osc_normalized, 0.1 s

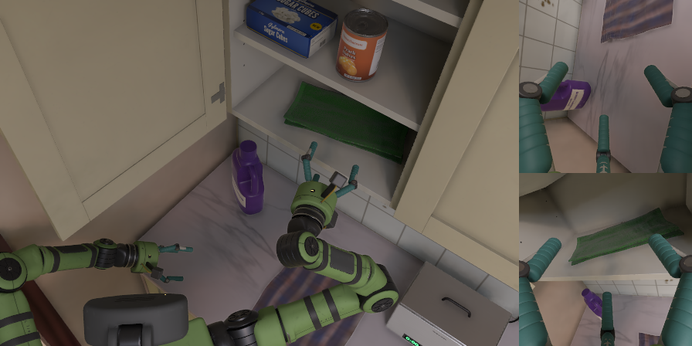R 262 -480 700, 74 -68 -2, -66 -73 17, 102. L 407 -156 243, -13 -85 -51, -82 38 -43, 92. Camera -307 -61 1534, 56 -25 -79, -39 -92 2

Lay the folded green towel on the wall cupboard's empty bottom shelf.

[-0.001, -0.001, -0.002, -0.002, -0.008, -0.007, -1.00, 0.000, 0.000, 0.000, 0.000, 0.000, 0.000, -0.81]
